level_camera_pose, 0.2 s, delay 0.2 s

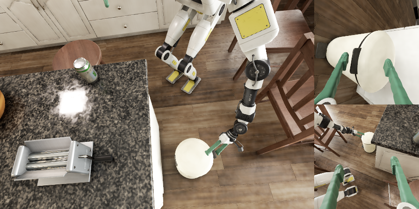R -218 479 773, 37 73 -57, -83 -2 -55, 124. L 237 1180 203, -56 69 -46, -72 -68 -12, 95. Camera 1566, -10 90 43, 99 11 0
R446620443537573443417498445124 L559795301444569454428432488095

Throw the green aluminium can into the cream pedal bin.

R446620443537573443417499445124 L556797300444569454427433488095
